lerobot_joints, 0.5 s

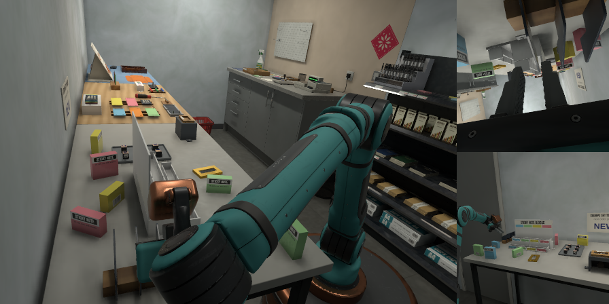R joints -33 25 78 -49 107 119, 771 271 98, 4 -84 -54, 100 5 1, 22. Base. Camera 832 675 453, -34 -86 -38, -94 32 11
{"j1.pos": -33.2, "j2.pos": 24.6, "j3.pos": 78.1, "j4.pos": -49.3, "j5.pos": 106.9, "j6.pos": 119.0, "grip.pos": 20, "forward.pos": 0.0, "left.pos": 0.0, "turn_left.pos": 0.0}

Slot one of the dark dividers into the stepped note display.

{"j1.pos": -31.6, "j2.pos": 24.4, "j3.pos": 82.8, "j4.pos": -49.0, "j5.pos": 103.0, "j6.pos": 120.9, "grip.pos": 20, "forward.pos": 0.0, "left.pos": 0.0, "turn_left.pos": 0.0}
